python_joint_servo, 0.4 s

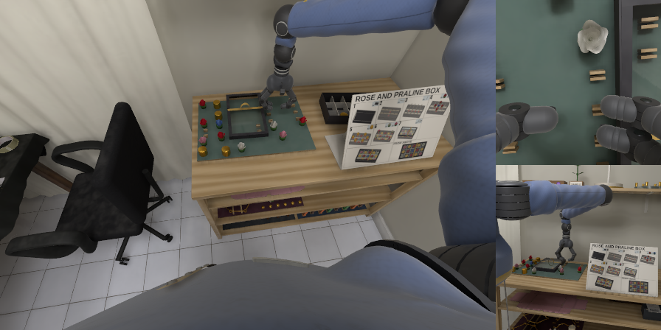R joints 98 32 -113 87 -72 7 63, 852 -222 76, 0 0 -100, 14 99 0, 36, tips 0 -30 159, 15 29 160, -15 28 160. Torso joints 704. Base. Head -6 57. Camera 128 -13 717, 54 -5 -84, -10 -99 0
arm.servo_j([1.702, 0.565, -1.976, 1.521, -1.248, 0.122, 1.094])
arm.gripper.move(0.036)
arm.move_thumb(0.000, -0.030, 0.159)
arm.move_index(0.015, 0.029, 0.160)
arm.move_middle(-0.015, 0.028, 0.160)
torso.move(0.704)
base.move(0.000, 0.000, 0.000)
head.move(-0.103, 0.988)

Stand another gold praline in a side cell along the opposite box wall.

arm.servo_j([1.683, 0.416, -1.954, 1.456, -1.252, 0.134, 1.134])
torso.move(0.707)
head.move(-0.101, 0.988)
